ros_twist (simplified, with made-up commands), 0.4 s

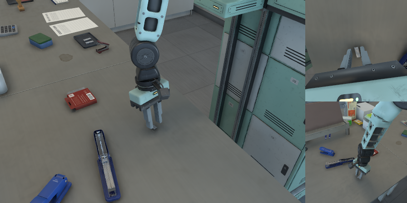R 644 79 29, -4 17 -98, 98 22 0, 26. Camera 958 612 599, -39 -68 -62, -86 50 0

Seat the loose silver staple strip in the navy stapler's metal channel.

twist: {linear: {x: 0.008, y: -0.017, z: -0.017}, angular: {x: 0.00, y: 0.00, z: 0.00}}
gripper: {position: 0.021}
